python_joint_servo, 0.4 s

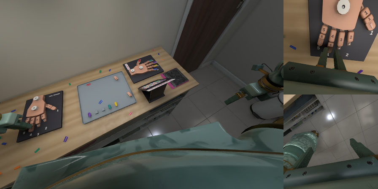R joints -46 56 57 123 115 -123 46, 236 -523 132, 0 0 -100, 0 -100 0, 110. L joints 73 90 -94 99 106 -74 -146, 345 540 55, 0 1 -100, 5 -100 -1, 19. Torso joints 330. Base. Camera 133 -14 549, 48 -10 -87, -21 -98 0
right.servo_j([-0.811, 0.973, 0.989, 2.155, 2.008, -2.143, 0.806])
right.gripper.move(0.110)
left.servo_j([1.282, 1.578, -1.636, 1.732, 1.847, -1.295, -2.553])
left.gripper.move(0.019)
torso.move(0.330)
base.move(0.000, 0.000, 0.000)

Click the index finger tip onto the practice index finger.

right.servo_j([-0.810, 0.974, 0.987, 2.154, 2.007, -2.142, 0.806])
left.servo_j([1.288, 1.501, -1.582, 1.926, 1.785, -1.408, -2.401])
left.gripper.move(0.000)
